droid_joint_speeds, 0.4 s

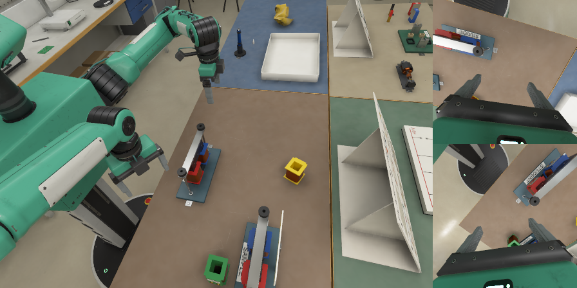R joints 125 17 -100 122 -60 74 126, 360 11 1059, 0 0 -100, 47 88 0, 105. L joints 131 84 -110 128 106 -104 -125, 389 408 1055, 0 -1 -100, -19 98 -1, 105. Torso joints 579. Base. Camera 730 -217 1590, -34 56 -76, 92 38 -13

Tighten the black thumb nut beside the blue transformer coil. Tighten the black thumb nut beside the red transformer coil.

[0.01, 0.03, 0.00, 0.02, 0.00, 0.00, 0.00, 0.05, 0.00, 0.01, 0.01, -0.02, 0.00, -0.02, -0.01, 0.05, 0.000, 0.000, 0.000, 0.000]
